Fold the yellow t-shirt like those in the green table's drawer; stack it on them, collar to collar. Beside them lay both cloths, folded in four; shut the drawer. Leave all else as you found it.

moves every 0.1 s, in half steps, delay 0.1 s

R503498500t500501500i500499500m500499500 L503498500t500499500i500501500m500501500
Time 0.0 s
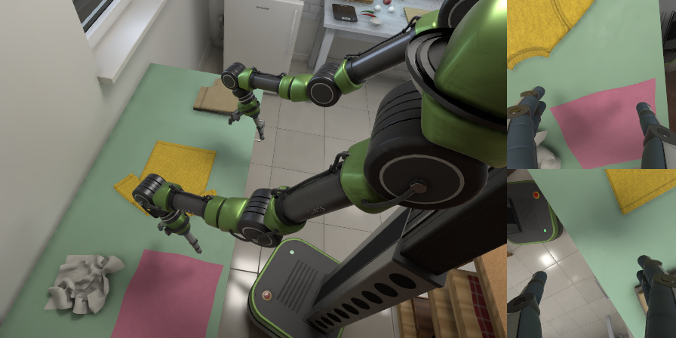C555 R515728457500600500416500554126t500425646i512574647m488574647e570641425 L463739342500600500584500446126t500575645i512426647m488426647e522651320

R504498501500500503500t500509500i500491500m500491500 L503498500500496503500t500491500i500509500m500509500
R508498506504498505500t500512500i500488500m500488500 L503496500501490506500t500488500i500512500m500512500
R513498513504496511500t500511500i500489500m500489500 L503492500503482510500t500489500i500511500m500511500
R521496519508494516500t500510499i500490499m500490499 L504490498503472512500t500489500i500511500m500511500
R527494524508494519500t500511500i500489500m500489500 L506486499503466515500t500489500i500511500m500511500
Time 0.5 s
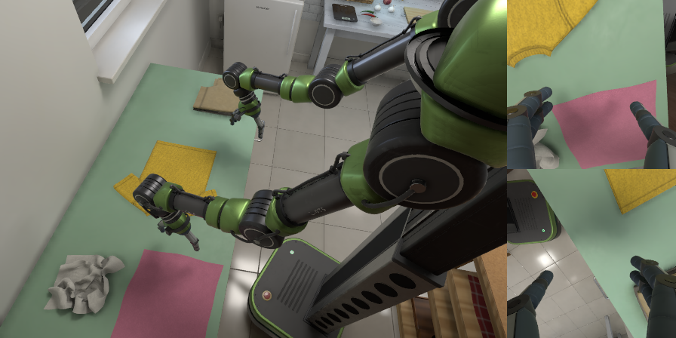C555 R516728459497600501415497553107t500437646i512561647m488561647e574644424 L463738342497600500587503451108t500563646i512438647m488438647e525652318

R529494525510494520500t500511500i500489500m500489500 L506484499505462516500t500489500i500511500m500511500
R529494528510494520500t500512500i500488500m500488500 L506484499504460518500t500489500i500511500m500511500
R528496526511494521500t500511500i500489500m500489500 L506484499505460519500t500489500i500511500m500511500
R529496528511494521500t500511500i500489500m500489500 L504484501505460519500t500499500i500501500m500501500
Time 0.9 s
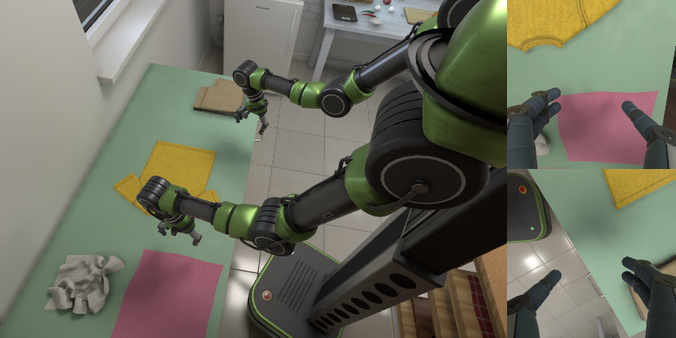C555 R520727463486599506414485549081t500450646i512548647m488548647e584650420 L463736342488599501595512470082t500550646i512451647m488451647e531655315

R528496526511492521500t500503500i500498500m500498500 L506484499505460519500t500492500i500506500m500506500
R531496526511492521500t500512498i500491499m500491499 L504482501504462518500t500497500i500504500m500504500
R529496528511492521500t500502500i500498500m500498500 L504480501504462518500
R531498526511494521500t500513498i500490499m500490499 L506480502505462516500t500495499i500504499m500504499
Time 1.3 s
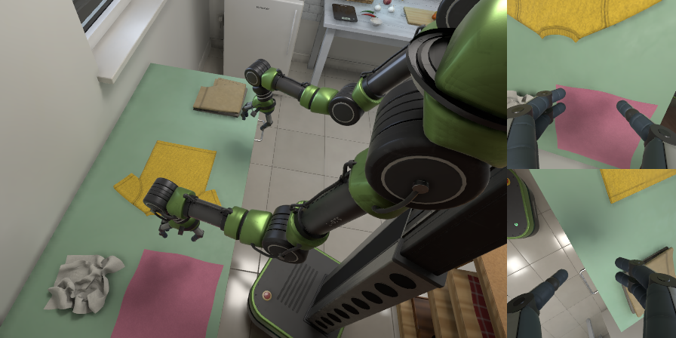C555 R524727467474596511415472545062t500461645i512540646m488540646e592654417 L463734343477597499597523492070t500544646i512457647m488457647e538657312

R529498528510494520500t500499500i500499500m500499500 L506478502505460516500t500484498i500511499m500511499
R529498528510494520500t500499500 L507476500504458511500t500495500i500504500m500504500
R529496528511492521500 L507470500504458505500t500503500i500498500m500498500
R532498527511492521500 L508466503502458501500
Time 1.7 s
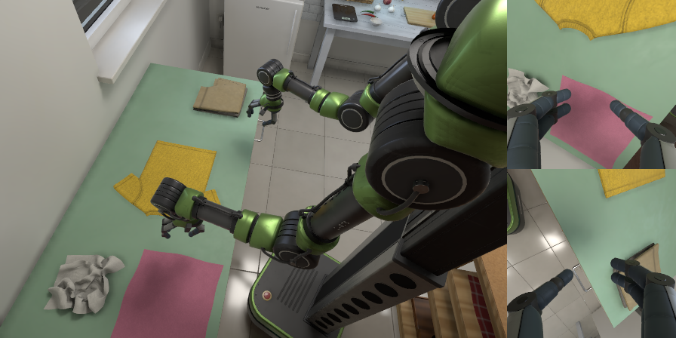C555 R528727472463592515417460540057t500463645i512537646m488537646e599656414 L464730343470595496594530514054t500535645i512464646m488464646e543658310

R529498528511492521500 L508462503501458498500i500496500m500496500
R531498529511494521500 L510462503501456498500
R531498529511494521500 L510460503502456497500
R531498529511494521500 L513458503502456497500
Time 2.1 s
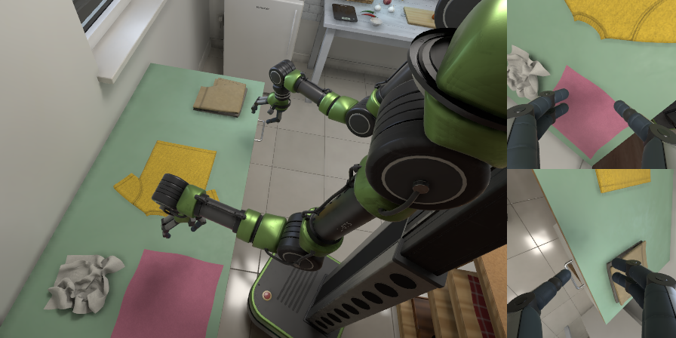C555 R532726477451585518421448534058t500462645i512537646m488537646e605658410 L465724343472595489588530536065t500542645i512459646m488459646e545658310

R532500527510494520500 L512456504502458497500
R529500528509494522500 L512456504502458497500
R531500529510492520500 L512456504501458498500
R531498529511492521500 L510454503501456498500
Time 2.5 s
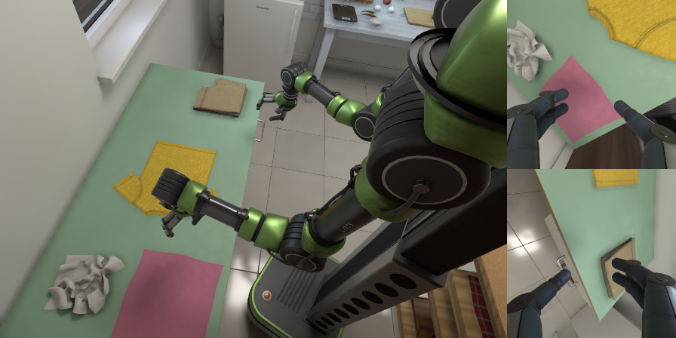C555 R536726481441578521427438528058t500462645i512537646m488537646e610658407 L467718344477596485578528556065t500542645i512459646m488459646e546658309

R531500529511492521500 L510454503501456498500
R534502528509494522500 L512452501502456497500
R534504531507494523500 L512452501505458496500
R537506531506492522500 L512450501508458496500
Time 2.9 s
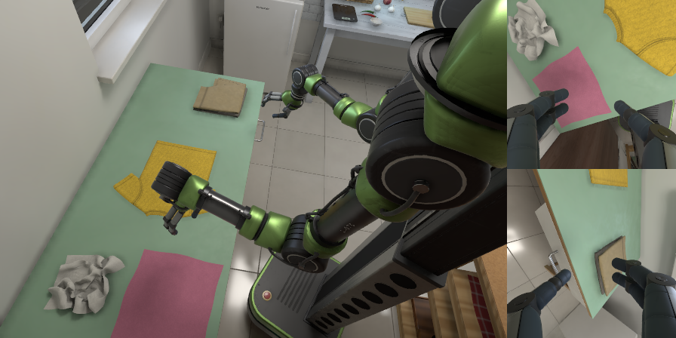C555 R541726486431570522434428522058t500462645i512537646m488537646e612659406 L468710345482596480562526574065t500542645i512459646m488459646e547658309

R538508532506492522500 L510448503511458496500
R538508532506492522500 L510446500512458497500
R538510532506492522500 L510444500514460495500
R537510534506492522500 L510444500514460495500
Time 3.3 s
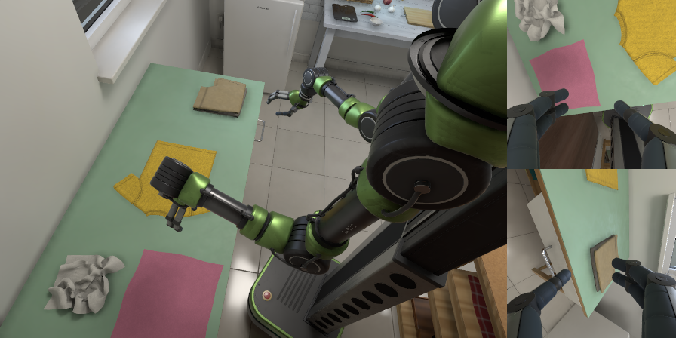C555 R546727492422560520443420516058t500462645i512537646m488537646e613659407 L470702345489598482544521587065t500542645i512459646m488459646e548659308

R537512534506492522500 L512442501514460495500
R537512534506492522500 L512442501515460497500
R538512532506492522500 L512442501515460497500
R538512532506494522500 L510442500515458497500
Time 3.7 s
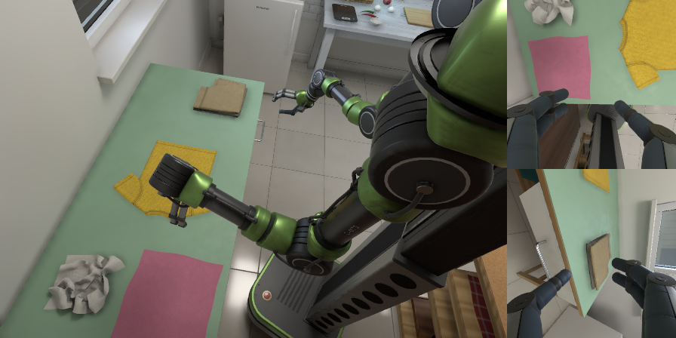C555 R552729497415549518452413512058t500462645i512537646m488537646e614658411 L472693346494599489524512596065t500542645i512459646m488459646e549659307

R538512532506494522500 L510440500514458495500
R537514531506494522500 L510442500514460495500
R534512528505492519500 L510446500512464497500
R527510524505494516500 L508456499511470499500
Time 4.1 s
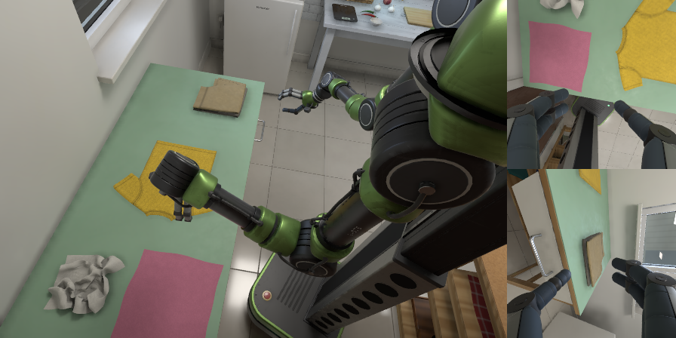C555 R558731502409537516463407507058t500462645i512537646m488537646e614657419 L473684346498600496502504600065t500542645i512459646m488459646e551659306

R522506517504496511500 L508466499508478499500
R516504512502498507500 L504478498506486499500
L504488498
hold
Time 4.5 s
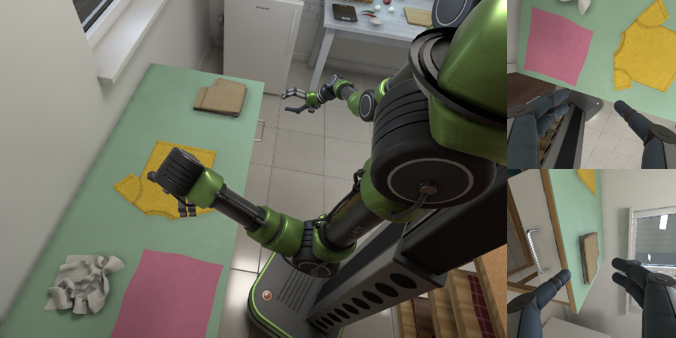C555 R561732505406531514469405505058t500462645i512537646m488537646e615655424 L474679346499600500489500599065t500542645i512459646m488459646e551659306

R501498498
hold
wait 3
R501498496 L501498496
hold
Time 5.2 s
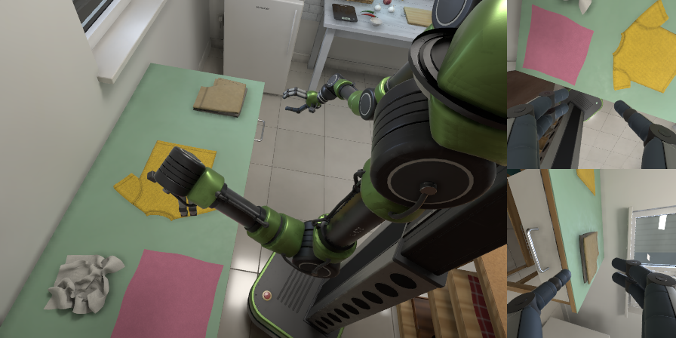C555 R561732506406531514469405505058t500462645i512537646m488537646e615655424 L474678346500600500489500599065t500542645i512459646m488459646e552659306

hold
hold
L502500497
R501500498 L502502497
R501508498e500510503 L502510497e499512502
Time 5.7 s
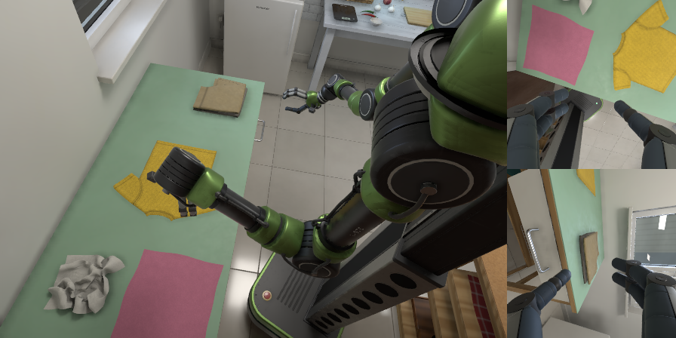C555 R561732505406531514469405505058t500462645i512537646m488537646e615655424 L474678346500600500489500599065t500542645i512459646m488459646e552659306

R501520498e500524503 L501522498e497524500
R501536498e500540500 L501538498e497540500
R501550498e500550503 L501550498e497550500
R501562498e500554507 L501562498e500556500
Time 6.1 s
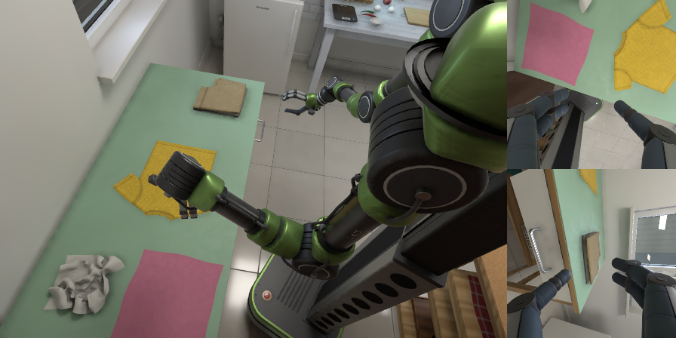C555 R561737505406531514469405505058t500462645i512537646m488537646e615660424 L474683346500600500489500599065t500542645i512459646m488459646e552664306

R501566498e500554510 L501568498e503558500
R501562498e500554507 L502564497e503556500
R501558498e499554504 L502558497e500556500
R501556498e500556503 L501556496e499556502
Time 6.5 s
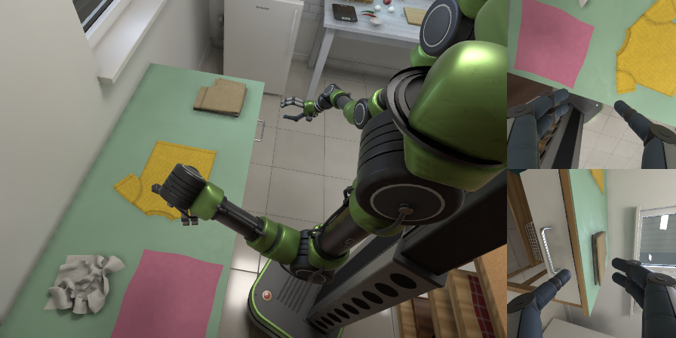C555 R561748505406531514469405505058t500462645i512537646m488537646e615669425 L475694346500600500489500599065t500542645i512459646m488459646e552673306

R500556497e500556503 L500556497e497556500
R500554497e500556500 L500554497e497556500
R500554497e499556502 L501554498e497556500
R501552498e500556500 L501552498e497556500
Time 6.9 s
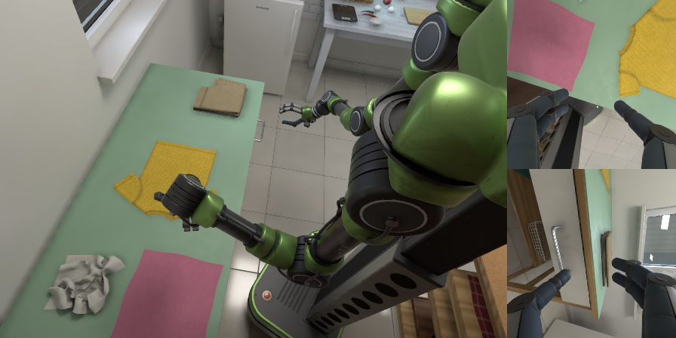C555 R561757505406531514469405505058t500462645i512537646m488537646e615678425 L474703346500600500489500599065t500542645i512459646m488459646e552682306

R501552498e500556500 L501554498e497556500
R501552498e499556502 L501554498e497556500
R501554498e500556503 L501556498e497556500
R501552498e500556500 L501554498e497556500
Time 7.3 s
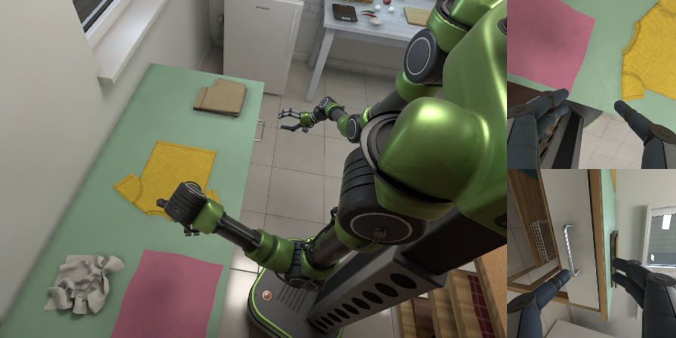C555 R561766505406531514469405505058t500462645i512537646m488537646e615687425 L474712346500600500489500599065t500542645i512459646m488459646e552691306

R501554498e499556502 L501554498e497556500
R501552498e500556500 L501554498e497556500
R501554498e500556503 L501554498e497556500
R501554498e499556502 L501554498e497556500
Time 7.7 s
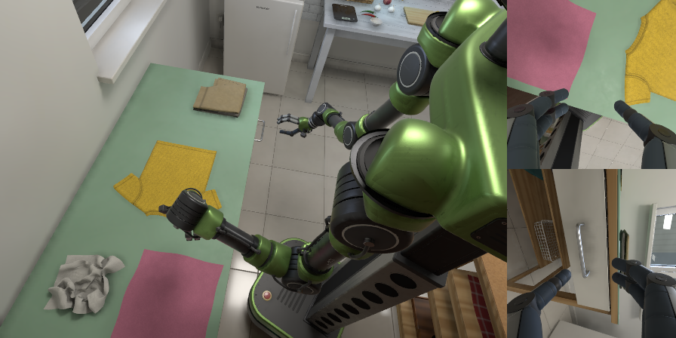C555 R561775505406531514469405505058t500462645i512537646m488537646e615696425 L474720346500600500489500599065t500542645i512459646m488459646e552700306

R501548498e500556497 L501550498e496556502
R501538498e500556493 L501540498e493554502
R501524498e500542493 L501526498e493540502
R500512497
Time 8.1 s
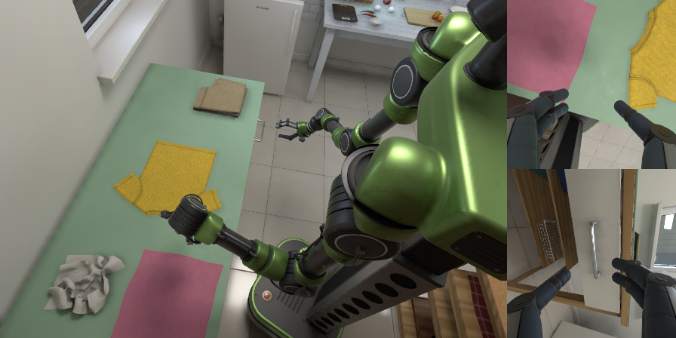C555 R561782505406531514469405505058t500462645i512537646m488537646e615704424 L474727346500600500489500599065t500542645i512459646m488459646e552708306

hold
hold
hold
R494502501500500503500t500503500i500497500m500497500
R486504502t500511500i500489500m500489500
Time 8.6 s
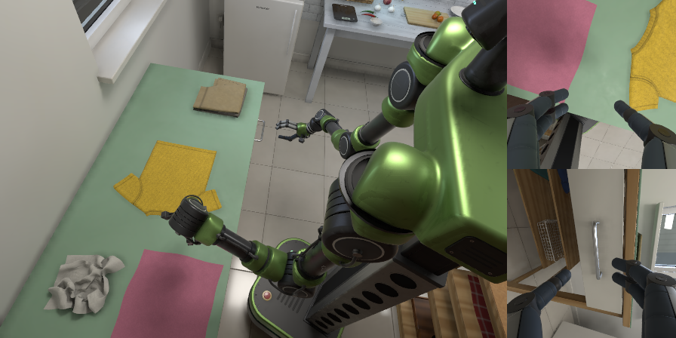C555 R561782505406531514469405505058t500462645i512537646m488537646e615705423 L474728346499600500489500599065t500542645i512459646m488459646e551709306

R472508504501500506500t500507500i500495500m500495500
R462510504501500506500t500502500i500498500m500498500
R455510506502500507500t500502500i500499500m500499500
R454510507502500507500t500512497i500490498m500490498
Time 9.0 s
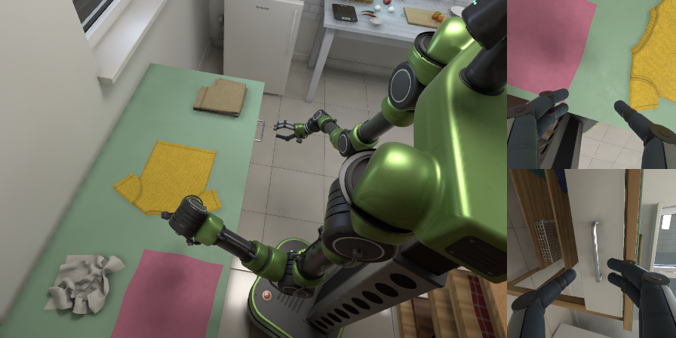C555 R557784506405528514472404504046t500468645i512531646m488531646e613704427 L474728346500600500489500599065t500542645i512459646m488459646e552709306

R452510506502500507500t500503500i500497500m500497500
R452510506501500506500t500505499i500496499m500496499
R454510505t500512497i500490498m500490498
R452508506500500503500t500498501i500500501m500500501
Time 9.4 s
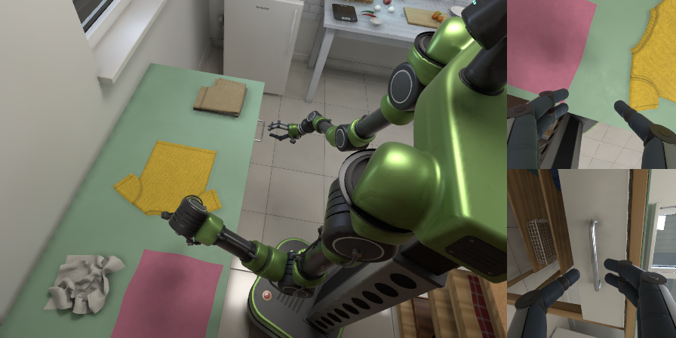C555 R549785507404525514476403503034t500475644i512526646m488526646e610702433 L474728346500600500489500599065t500542645i512459646m488459646e552709306

R456508504
R461506505 L501500496
R469504504
R476502502
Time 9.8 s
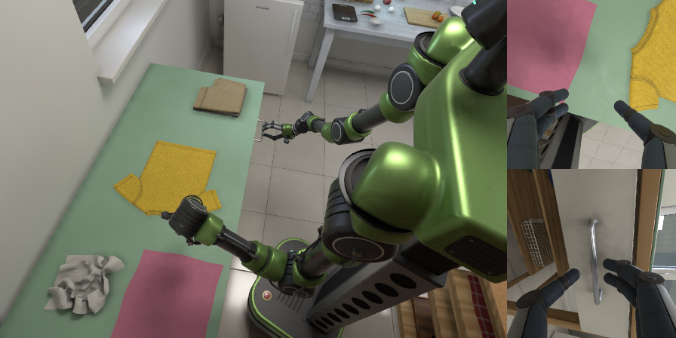C555 R542787508404524514477403503035t500473645i512526647m488526647e607699438 L474728346500600500489500599065t500542645i512459646m488459646e552709306

hold
hold
hold
Rt500504500i500495500m500495500
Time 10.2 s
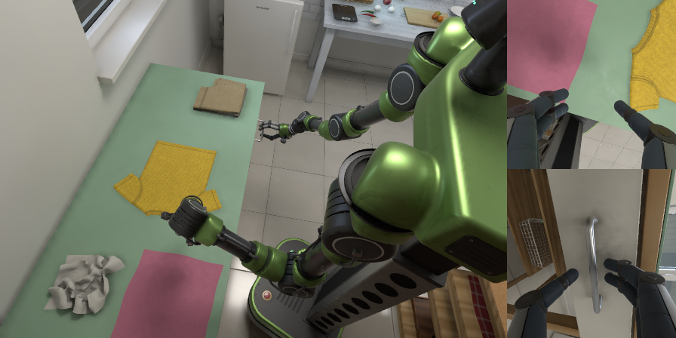C555 R539787509404524514476403503036t500473645i512526647m488526647e606698440 L474728346500600500489500599065t500542645i512459646m488459646e552709306

Rt500505500
Ri500495500m500495500
Rt500505500i500495500m500495500
Rt500505500i500495500m500495500
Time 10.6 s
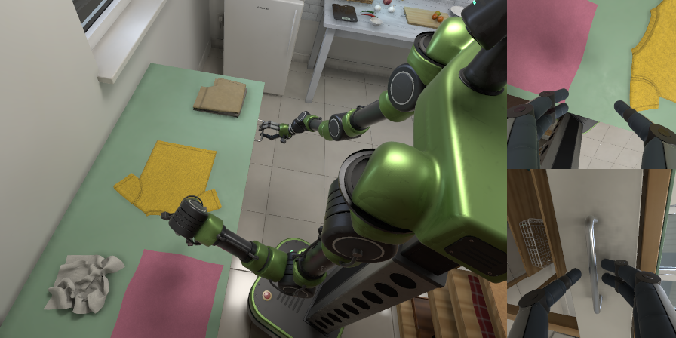C555 R539787509404524514476403503026t500478645i512521647m488521647e606698440 L474728346500600500489500599065t500542645i512459646m488459646e552709306

Ri500495500m500495500
Rt500505500i500494500m500494500
Rt500505500i500495500m500495500
Ri500494500m500494500
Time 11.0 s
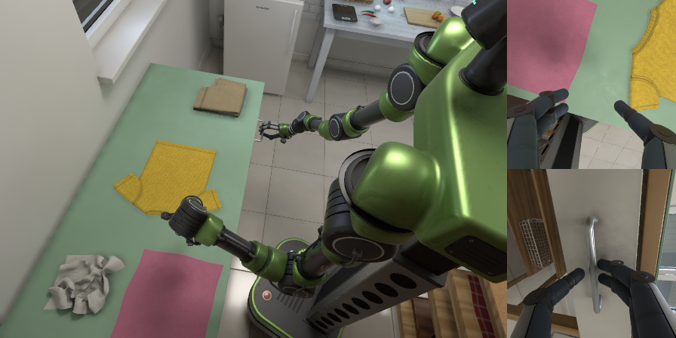C555 R539787509404524514476403503014t500483645i512515647m488515647e606698440 L474728346500600500489500599065t500542645i512459646m488459646e552709306

Rt500505500i500494500m500494500
Rt500505500i500494500m500494500
Ri500494499m500494499
Rt500505500i500499499m500499499
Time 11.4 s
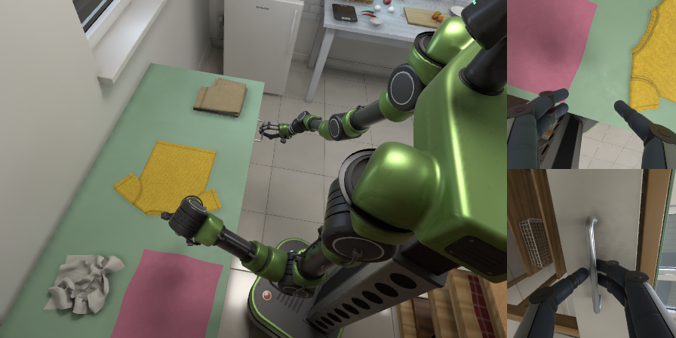C555 R539787509404524514476403503004t500489645i512510647m488510647e606698440 L474728346500600500489500599065t500542645i512459646m488459646e552709306

Rt500505500
Rt500505500
Rt500504498i500495498m500494498
Rt500512493i500486495m500486495
Rt500520487i500479490m500479490
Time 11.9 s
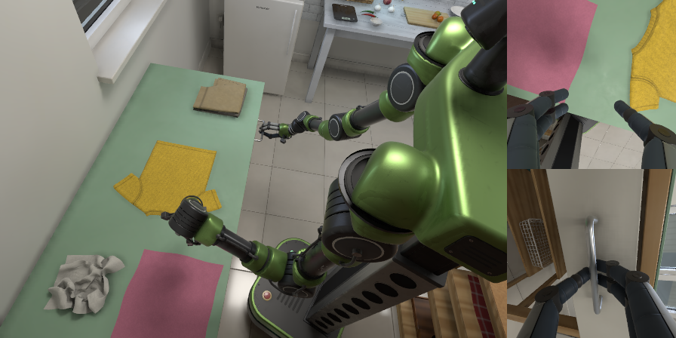C555 R539787509404524514476403503000t500493645i512510647m488510647e606698440 L474728346500600500489500599065t500542645i512459646m488459646e552709306

Rt500521486i500479490m500479490
Rt500521487
Rt500519488
R515496497t500518489i500484492m500484492
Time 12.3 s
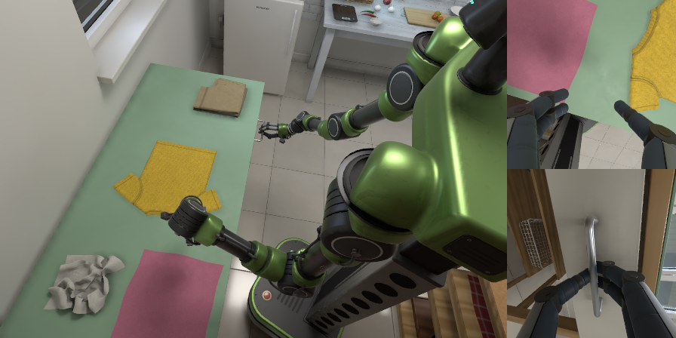C555 R538787509404524514476403503000t500496642i512504645m488504645e605698440 L474728346500600500489500599065t500542645i512459646m488459646e552709306

R524496495
R538496494
R552496492
R564496489500500500500
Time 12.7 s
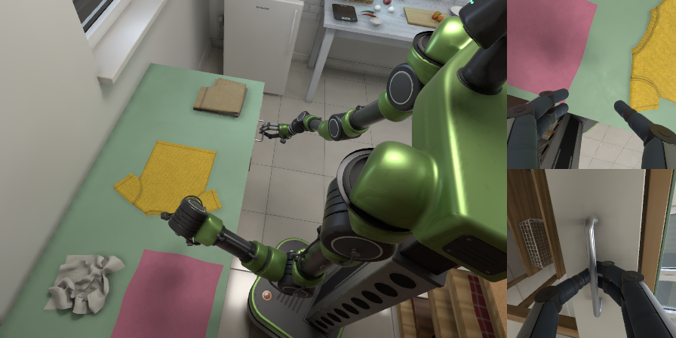C555 R540787508404524514476403503000t500496643i512504645m488504645e607699438 L474728346500600500489500599065t500542645i512459646m488459646e552709306

R571496489
R574496489
R574496489
R571496489501500498500
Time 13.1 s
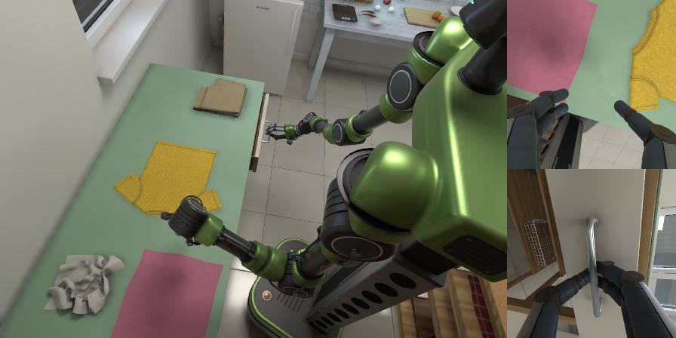C555 R550787507404524514476403503000t500496643i512504645m488504645e611702434 L474728346500600500489500599065t500542645i512459646m488459646e552709306

R571496489
R571496489
R574496489
R574498489
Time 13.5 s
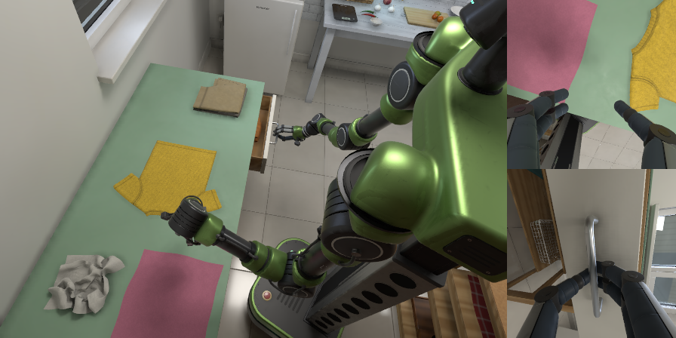C555 R559787506404525514475403503000t500496643i512504645m488504645e615703430 L474728346500600500489500599065t500542645i512459646m488459646e552709306

R574498489498500499500
R574496489
R574496489
R573496490
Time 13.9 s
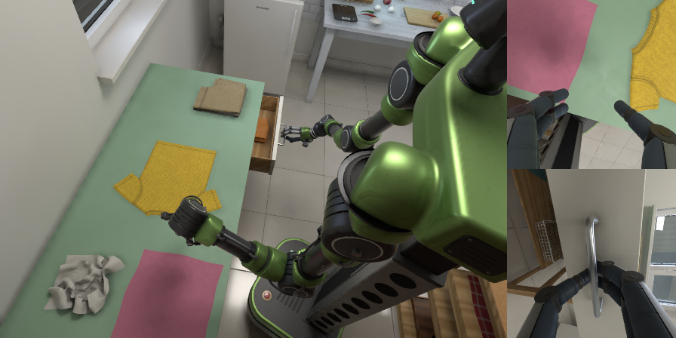C555 R569787504404525513475403504000t500496642i512504645m488504645e618704428 L474728346500600500489500599065t500542645i512459646m488459646e552709306

R571498489
R571498489501500498500
R573496490t500517490i500483491m500483491
R574496489
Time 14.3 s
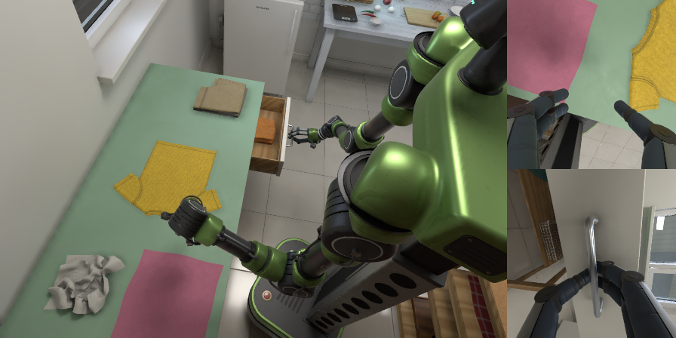C555 R579788503404526513474403504000t500497642i512504645m488504645e621704427 L474728346500600500489500599065t500542645i512459646m488459646e552709306

R574496489
R574498489
R573498490
R573498490
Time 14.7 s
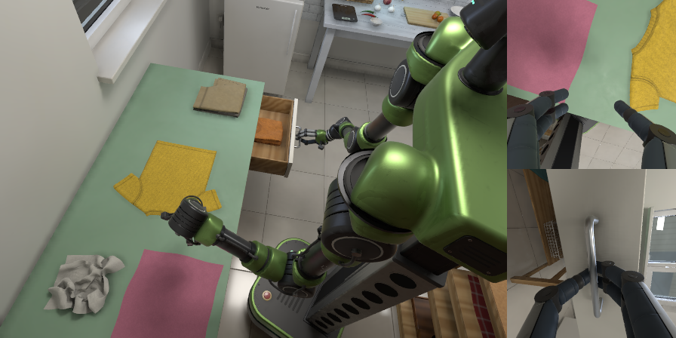C555 R588788501404526513474403504000t500496642i512504645m488504645e624704427 L474728346500600500489500599065t500542645i512459646m488459646e552709306

R573498490
R570498491500500497500
R566496490
R557496491
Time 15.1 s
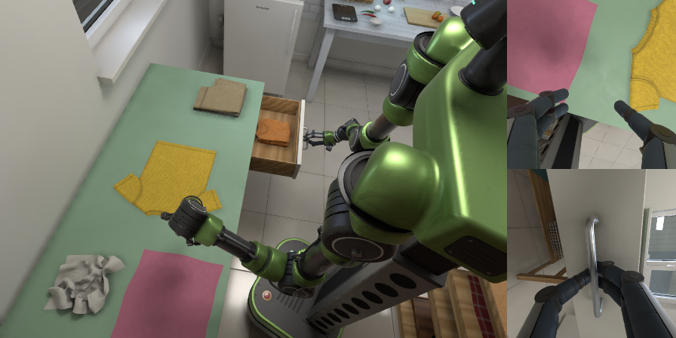C555 R598788500405527513474404504000t500497642i512504645m488504645e627704427 L474728346500600500489500599065t500542645i512459646m488459646e552709306

R548496494
R536496495
hold
hold
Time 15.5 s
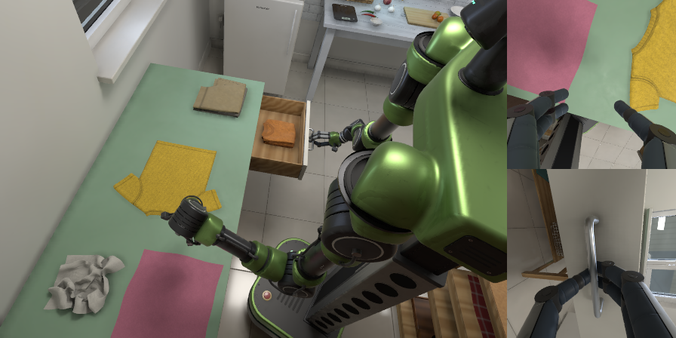C555 R604788499405527513473404504000t500497642i512504645m488504645e629703428 L474728346500600500489500599065t500542645i512459646m488459646e552709306

hold
hold
R517498498t500516491i500483490m500483490
R522498497
R528498496
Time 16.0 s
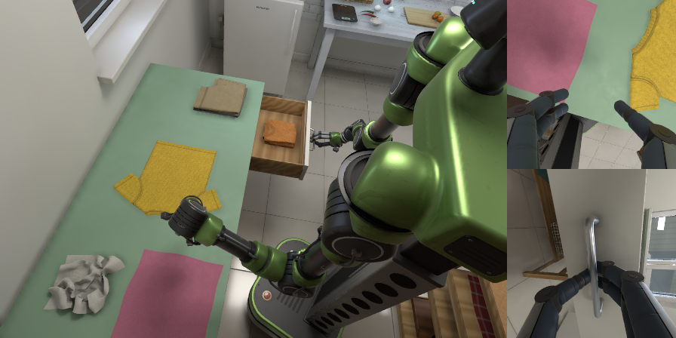C555 R605788499405527513473404504000t500497642i512504645m488504645e629703428 L474728346500600500489500599065t500542645i512459646m488459646e552709306

R534496496501502498500
R539496495
R539496495
R542498494
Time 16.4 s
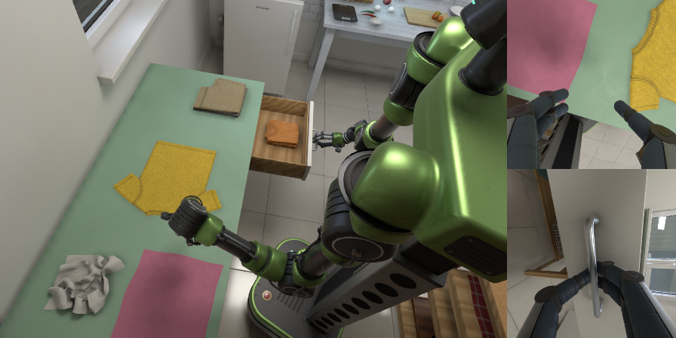C555 R608788498405528514473404504000t500497642i512504645m488504645e630703428 L474728346500600500489500599065t500542645i512459646m488459646e552709306

R542498494500500497500
R542498494
R539496495
R539496495
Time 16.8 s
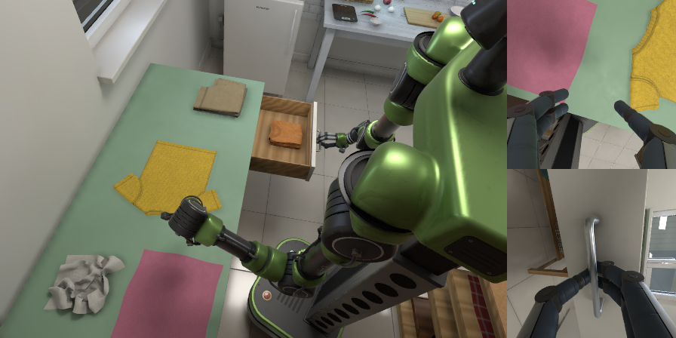C555 R613788498405529513472404504000t500497642i512504645m488504645e632703429 L474728346500600500489500599065t500542645i512459646m488459646e552709306

R539496495
R542498494501500498500
R542498494
R542496494500500497500
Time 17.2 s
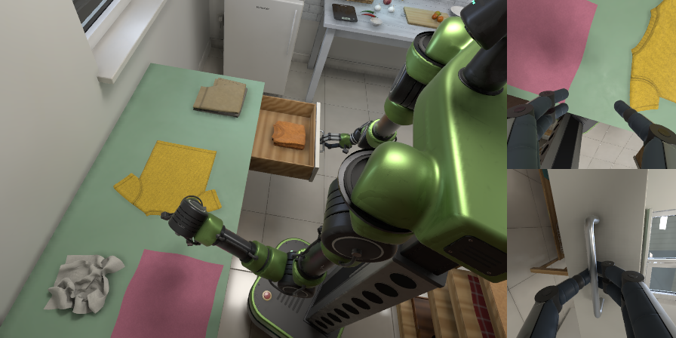C555 R618788497405529513471404504000t500497642i512504645m488504645e634702430 L474728346500600500489500599065t500542645i512459646m488459646e552709306

R541496496
R539496495t500515492i500482490m500482490
R536498495
R531498496501500498500
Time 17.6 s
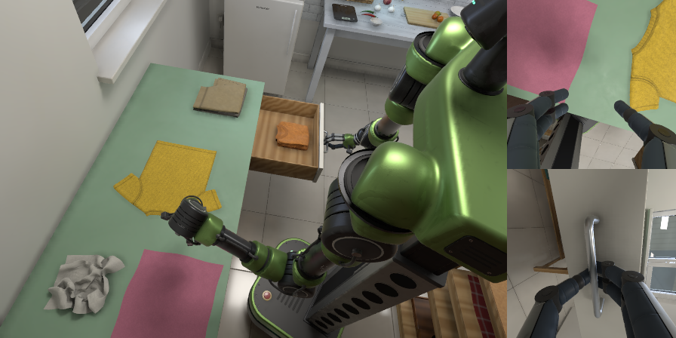C555 R622788496405530513470405505000t500497643i512504645m488504645e636701431 L474728346500600500489500599065t500542645i512459646m488459646e552709306

R527498498
hold
hold
hold
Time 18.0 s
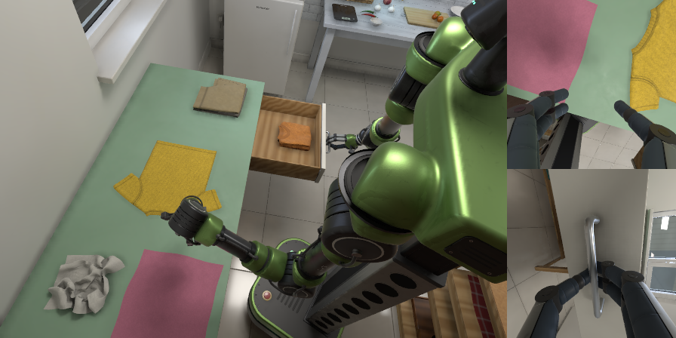C555 R624788496406530513470405504000t500497643i512504645m488504645e637701431 L474728346500600500489500599065t500542645i512459646m488459646e552709306

hold
R508496499t500508496i500491495m500491495
R506496499t500499500i500499500m500499500
Rt500498500i500501500m500501500
R504498501t500497500i500502500m500502500
Rt500497499i500503499m500503499
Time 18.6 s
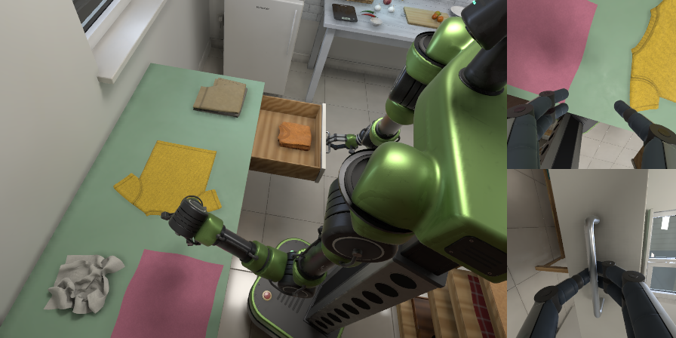C555 R624788496406530513470405504000t500494643i512506646m488506646e637701431 L475728346499600500489500599065t500542645i512459646m488459646e552709306

Rt500491501i500509500m500509500
Rt500482502i500519500m500519500
Rt500482502i500523500m500523500
Ri500514501m500514501
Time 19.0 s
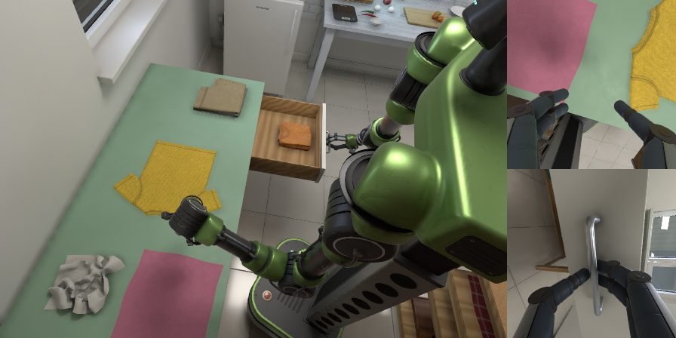C555 R624788496406530513470405504018t500483644i512517646m488518646e637701431 L475728346499600500489500599065t500542645i512459646m488459646e552709306

Rt500493501i500505501m500505501
hold
R498498499
hold
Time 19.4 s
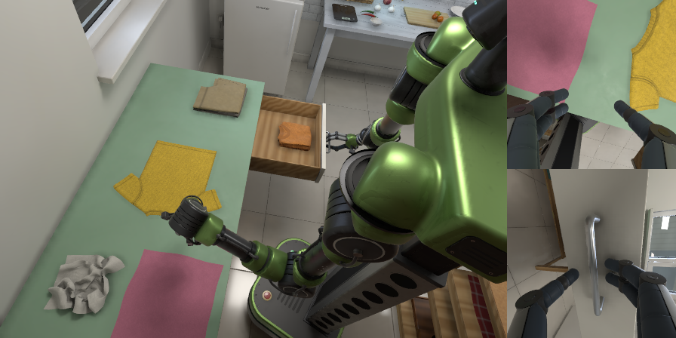C555 R624788497406530513470405504037t500473646i512527647m488527647e637701431 L474728346500600500489500599065t500542645i512459646m488459646e551709306

hold
hold
hold
R515494497 L493500500498506506500t500491500i500508500m500508500
R529490495500500497500 L486500499496512512500t500488500i500512500m500512500
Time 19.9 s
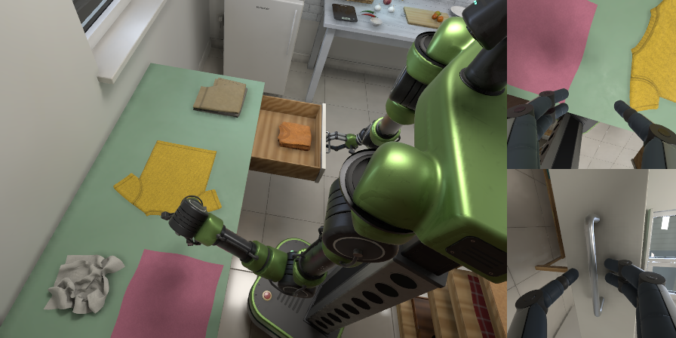C555 R624788497406530513470405504037t500473646i512526647m488527647e637701431 L474728346499600500489500599063t500541645i512460646m488460646e551709306

R547484491499500494500 L474502501494520521500t500488500i500512500m500512500
R554478489500500493500 L468502503492528527500t500497500i500502500m500502500
R545466487499500489500 L462500504492532530500t500489497i500508498m500508498
R530454488498498486500 L461498505491534531500t500498500i500502500m500502500
